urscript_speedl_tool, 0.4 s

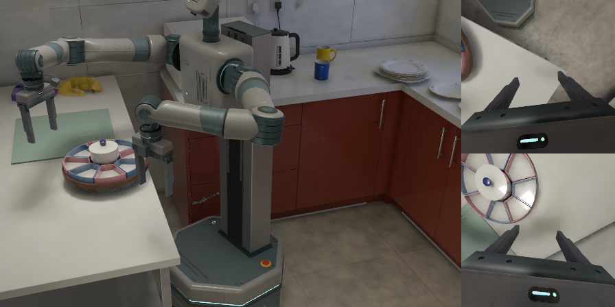R -648 859 1733, 0 100 0, -43 0 -91, 100. L -236 925 1493, 0 100 0, 79 0 -61, 104. Base. Camera 1104, 0 48 88, 100 0 0

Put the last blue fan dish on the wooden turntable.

speedl(in_tool([0.000, 0.001, -0.002, 0.00, 0.00, 0.00]), a=5) # right
rq_move(55) # right
speedl(in_tool([0.000, 0.000, 0.000, 0.00, 0.00, 0.00]), a=5) # left
rq_move(47) # left
set_base([0.000, 0.000, 0.000])
